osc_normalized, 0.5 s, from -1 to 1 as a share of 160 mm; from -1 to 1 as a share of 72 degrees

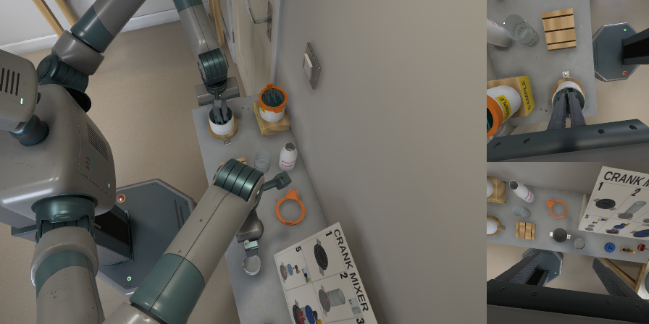R 470 -294 297, 0 0 -100, 0 -100 0, 128. L 493 135 101, 0 0 -100, -100 -2 0, 10. Camera 449 -485 1062, 7 41 -91, 97 -24 -3

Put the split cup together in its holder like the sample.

[0.000, 0.000, 0.000, 0.000, 0.000, 0.000, -1.00, 0.019, -0.043, 0.256, -0.001, 0.002, 0.049, 0.85]
